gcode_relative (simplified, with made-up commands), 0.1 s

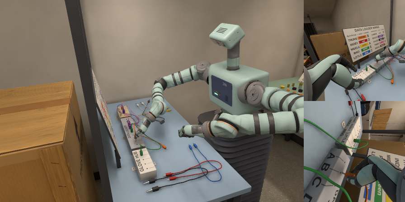R 588 -67 905, 59 -38 -71, 54 84 -1, 2, tips 15 30 104, 14 50 105, 5 38 52. L 439 243 1057, 1 -64 -77, -95 25 -21, 14, tips 13 -20 104, 13 -58 105, 5 -36 62. Base. Camera 768 889 1535, -26 -88 -40, -95 30 -5

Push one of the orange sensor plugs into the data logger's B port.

T1 G91 G1 X1.9 Y-0.2 Z-1.1 A-0.4 B-0.4 C0.0 S0.0
T2 G91 G1 X0.0 Y0.0 Z0.0 A0.0 B0.0 C0.0 S14.4
